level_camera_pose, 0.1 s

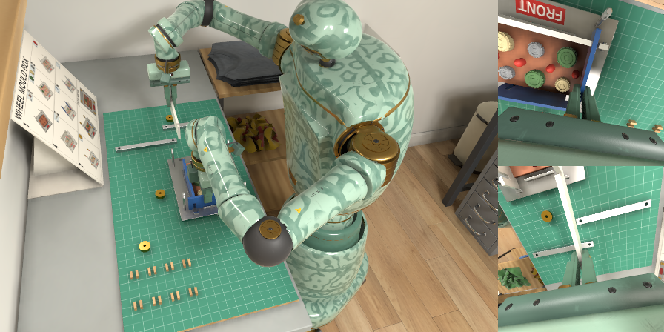R -183 736 999, 0 100 0, -96 0 -29, 5. L -57 810 701, 0 100 0, 30 0 -96, 5. Base. Camera 867, 4 70 71, 100 -6 0
R454684500500600500404500471005 L486702425500600500530500404005 B500500500

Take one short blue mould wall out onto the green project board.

R454684500500600500404500471000 L486702425500600500530500404000
